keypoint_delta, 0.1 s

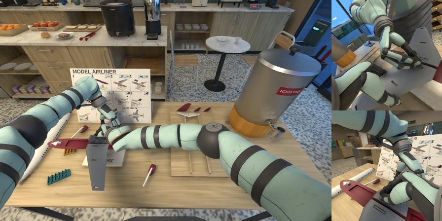R -295 503 333, -73 67 -12, -16 0 99, 0, tips 12 35 104, 18 41 105, 4 39 105. L -260 524 404, -13 97 -22, -94 -5 33, 58, tips 12 -4 105, 17 -81 107, 4 -68 105. Base. Head 0 42. Camera 631, 0 71 70, 100 0 0

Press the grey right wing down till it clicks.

R509482502500501499500501499t500504499i499497499m500500500 L500498500513500496485499506t501487500i500507502m500502500 B500500500
